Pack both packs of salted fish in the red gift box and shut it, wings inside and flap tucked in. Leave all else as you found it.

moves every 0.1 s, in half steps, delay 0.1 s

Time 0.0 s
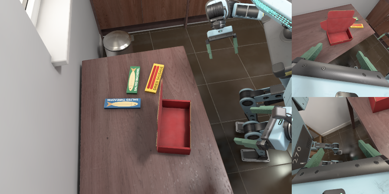C556 R584711451518564425402519493110e607716550 L568663333442569544557496582111e635691288

hold
B504500504
B516501514
B530503527
B543505539
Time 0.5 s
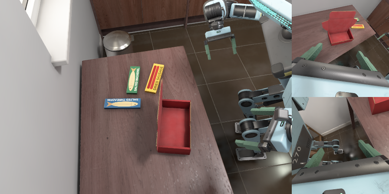C556 R582710450519564425402518491110e602716549 L568662332441568543556496583111e634691287

B552506547
B556506551
B556506551
B551505546
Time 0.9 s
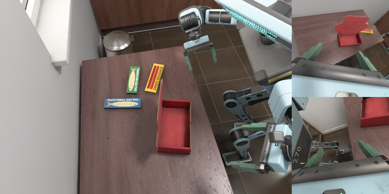C556 R555711434530564429405519476110e565716537 L559663315435569533542496591111e633691282

B541504537
B528503526
B513502513
hold
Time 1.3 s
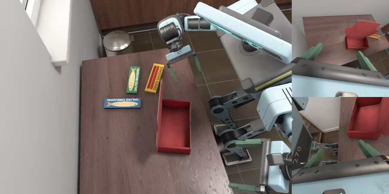C556 R538711421538564433408519466110e534716523 L554663303432569527533496594111e631691278

hold
hold
hold
hold
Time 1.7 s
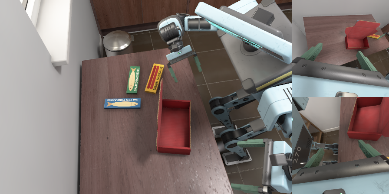C556 R539711421537564433408519466110e534716522 L555663303432569527533496594111e632691278

hold
R489502507501502502500
R473506516501504502466
R448510531503508503500
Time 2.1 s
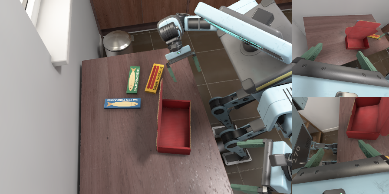C556 R537711422536564432407518467107e534716522 L555663303432569527533496594111e632691278

R429516542504514507500
R413520553505516509500
R406520557505516509500
R404520557506516509500
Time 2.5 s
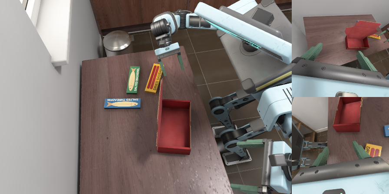C556 R520715432526568431404514477076e537715528 L555663303432569527533496594111e631691278

R404520557506518509500
R402520558505518509500
R404520557505518509500
R402520558506518509500
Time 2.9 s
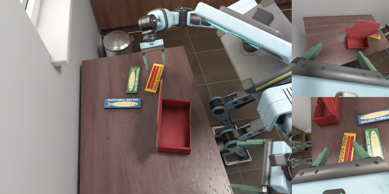C556 R502719443515571431401509489076e539714533 L555663303432569527533496594111e631691278

R404520557506518509500
R411520553505516509500
R420518549505514509500
R443512534504510507500
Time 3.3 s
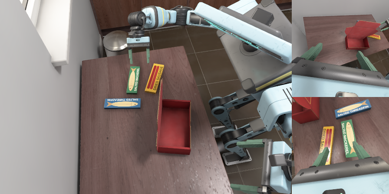C556 R478723457500574433400503503076e539712533 L555663303432569527533496594111e631691278

R466506520503506503500
R484504509502504501500
hold
hold
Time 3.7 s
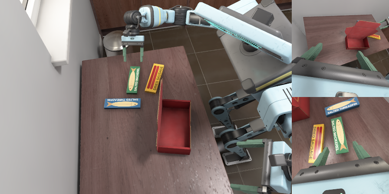C556 R472725461495576435400500507076e538711531 L555663303432569527533496594111e631691278

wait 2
R500502492
R499506480
R498514461
R498522447
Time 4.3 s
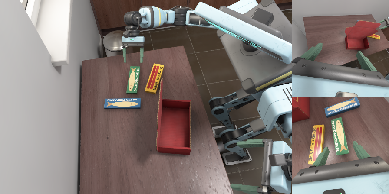C556 R472725459495576435400500507076e537711530 L555663303432569527533496594111e631691278

R500526438
R499528436500500500497
R499530451
R498532469500500500497
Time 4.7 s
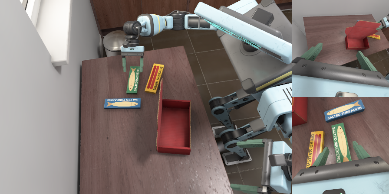C556 R471731446495576435400500507073e534714524 L555663303432569526533496594111e631691278

R498532484
R499528490498500501497
R501518496
R501510498500500500497
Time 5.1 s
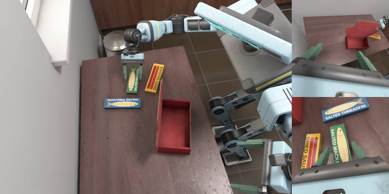C556 R471737441495575434400500507067e534717521 L555663303432569527533496594111e631691278

R499504498
R499502498500500500497
hold
R500500500500500500497
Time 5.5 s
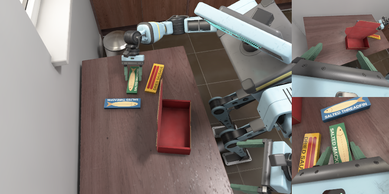C556 R471739441495575434400500507061e534718521 L555663303432569527533496594111e631691278

hold
R500500500500500500497
hold
R500498500500500500497
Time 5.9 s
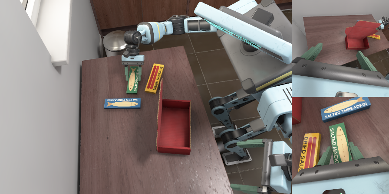C556 R471739441495575434400500507055e534718521 L555663303432569527533496594111e631691278

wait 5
R501498502
hold
hold
hold
R500488500
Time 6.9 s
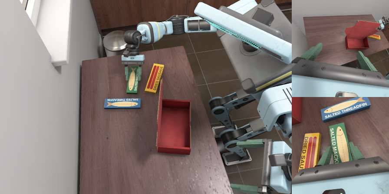C556 R471739441495575435400500507054e534718521 L555663303432569527533496594111e631691278

R502472499
R512454499
R526446497
R561462494501496502500
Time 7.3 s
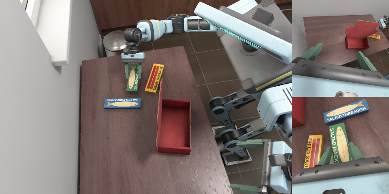C556 R472733441496575434400500507054e533716521 L555663303432569527533496594111e631691278

R595486491500494500500e530506548
R610496493499494498500e535508553
R612494492500494500500e534506547
R610488486e527502536
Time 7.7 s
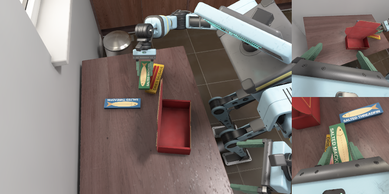C556 R490728439497576435400500504054e538716530 L555663303432569527533496594111e631691278

R606482479499496498500e517498524
R601472468
R591462454
R573458434
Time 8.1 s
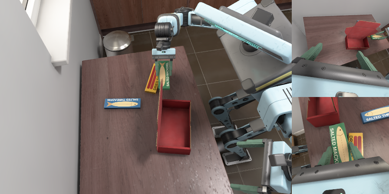C556 R514724435499576435400500502054e542715535 L555663303432569527533496594111e631691278

R556460418500502500500
R536466405
R521474397498504501500
R510488394498506501500
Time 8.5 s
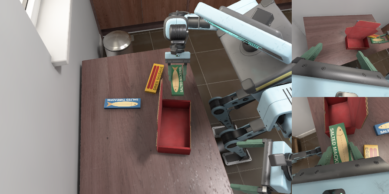C556 R527716417498576435400500503054e531712520 L555663303432569526533496594111e631691278

R501498390500506500500
R493506390500504500500
R489512391498504501500
R486516396498504501500e492492411
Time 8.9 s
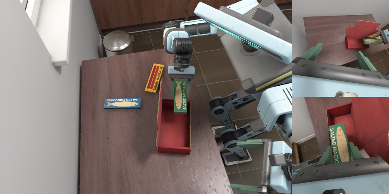C556 R527715393496576435400500507054e524710497 L555663303432569526533496594111e631691278

R484514405500504500500
R485508431500504500500
R490506457
R493502481
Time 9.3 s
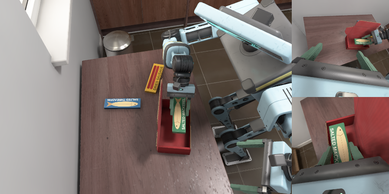C556 R525718373494576435400500510054e523709479 L555663303432569526533496594111e631691278

R496500495498500501500
hold
hold
hold
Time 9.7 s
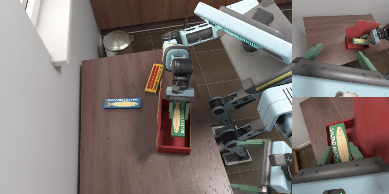C556 R524718371494576435400500510054e523709477 L555663303432569527533496594111e631691278

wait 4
R496508499
R491518496
R488534493
R489550491
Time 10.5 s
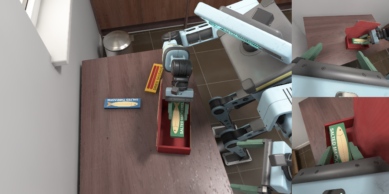C556 R523720370494575435401500510054e523710477 L555663303432569527533496594111e631691278

R492560494
R495562497
R498550501
R500536500
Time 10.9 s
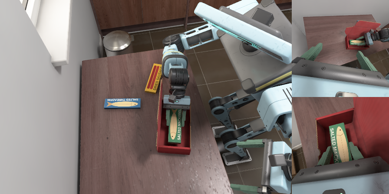C556 R521732369494575435401500510054e525717478 L555663303432569527533496594111e631691278

R500522500
R500512500500500500513
R500504500
hold
